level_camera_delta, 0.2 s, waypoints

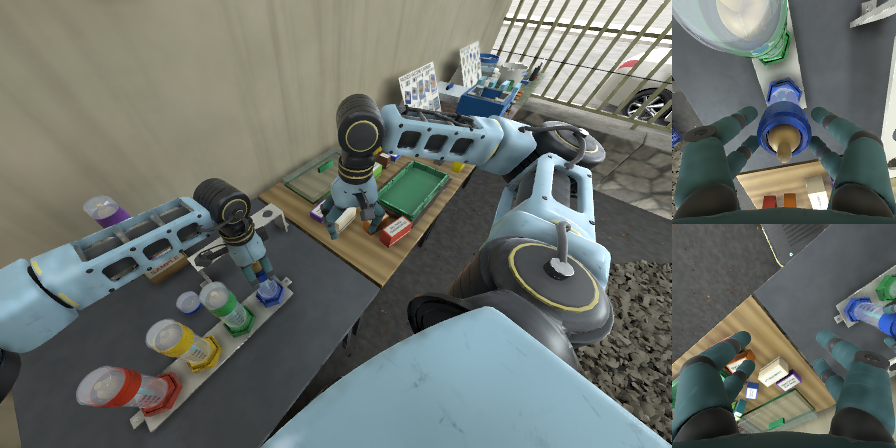R 33 373 321, 0 100 0, -97 0 -22, 68, tips 18 -42 131, 19 42 131, -19 42 131, -19 -42 131. L -189 481 272, 0 100 0, -57 0 82, 55, tips 19 36 130, 19 -35 131, -19 -35 131, -19 35 131. Base. Camera 637, 0 76 65, 100 0 0

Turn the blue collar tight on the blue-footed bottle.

R500500500500500500501t500499500i500501500m500501500r500499500 L500500500500428500501t500500500i500499500m500500500r500500500 B500500500
